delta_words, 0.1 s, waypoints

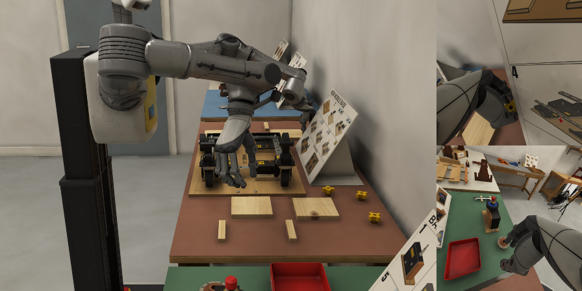R 58 435 1027, 28 96 -5, -65 15 -74, 36, tips 14 24 134, 25 76 135, 6 77 135, -11 77 132. L 385 628 1994, 0 100 0, -66 0 -75, 23, tips 15 -28 134, 26 -67 135, 7 -69 135, -11 -47 60. Base. Camera 1508, -1 33 95, 100 2 0

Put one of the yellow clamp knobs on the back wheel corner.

R away 1t500500500i500500500m501500500 L up 1 near 1 tipaway 0 close 14t502479493i498512496m499508496r500500500 B500500500
